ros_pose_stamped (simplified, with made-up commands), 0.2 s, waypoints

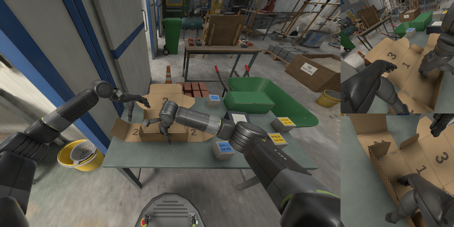R 433 25 39, -36 -17 -92, 84 38 -39, 96, tips 16 -8 123, 21 106 124, 4 104 125, -12 107 122, -29 105 102. L 526 162 149, -18 -25 -95, -81 58 0, 96, tips 13 29 115, 21 -104 125, 4 -106 125, -13 -107 122, -28 -104 102. Base. Head 0 45. Camera 90 0 601, 68 0 -73, 0 -100 0
right_pose: {position: {x: 0.4334, y: 0.0253, z: 0.0388}, orientation: {x: -0.531, y: -0.823, z: 0.173, w: 0.104}}
right_gripper: {position: 0.0960}
right_thumb: {thumb_x: 0.0155, thumb_y: -0.0083, thumb_z: 0.1225}
right_index: {index_x: 0.0207, index_y: 0.1060, index_z: 0.1241}
right_middle: {middle_x: 0.0040, middle_y: 0.1044, middle_z: 0.1247}
right_ring: {ring_x: -0.0124, ring_y: 0.1070, ring_z: 0.1218}
right_little: {little_x: -0.0286, little_y: 0.1045, little_z: 0.1022}
left_pose: {position: {x: 0.5263, y: 0.1616, z: 0.1494}, orientation: {x: 0.452, y: -0.878, z: 0.072, w: 0.138}}
left_gripper: {position: 0.0960}
left_thumb: {thumb_x: 0.0132, thumb_y: 0.0291, thumb_z: 0.1150}
left_index: {index_x: 0.0212, index_y: -0.1045, index_z: 0.1247}
left_middle: {middle_x: 0.0043, middle_y: -0.1062, middle_z: 0.1251}
left_ring: {ring_x: -0.0127, ring_y: -0.1067, ring_z: 0.1216}
left_little: {little_x: -0.0283, little_y: -0.1041, little_z: 0.1024}
base: {forward: 0.0000, left: 0.0000, turn_left: 0.000}
head: {pan: 0.000, tilt: 0.777}

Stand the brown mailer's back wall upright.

right_pose: {position: {x: 0.4305, y: 0.0236, z: 0.0263}, orientation: {x: -0.524, y: -0.821, z: 0.191, w: 0.122}}
right_thumb: {thumb_x: 0.0154, thumb_y: -0.0077, thumb_z: 0.1232}
right_index: {index_x: 0.0208, index_y: 0.1063, index_z: 0.1241}
right_middle: {middle_x: 0.0060, middle_y: 0.1284, middle_z: 0.1187}
right_ring: {ring_x: -0.0123, ring_y: 0.1067, ring_z: 0.1211}
right_little: {little_x: -0.0285, little_y: 0.1047, little_z: 0.1022}
left_pose: {position: {x: 0.5272, y: 0.1575, z: 0.1447}, orientation: {x: 0.509, y: -0.836, z: 0.096, w: 0.179}}
left_thumb: {thumb_x: 0.0131, thumb_y: 0.0293, thumb_z: 0.1148}
left_index: {index_x: 0.0213, index_y: -0.1056, index_z: 0.1245}
left_middle: {middle_x: 0.0044, middle_y: -0.1066, middle_z: 0.1248}
left_ring: {ring_x: -0.0130, ring_y: -0.1065, ring_z: 0.1215}
left_little: {little_x: -0.0283, little_y: -0.1043, little_z: 0.1025}
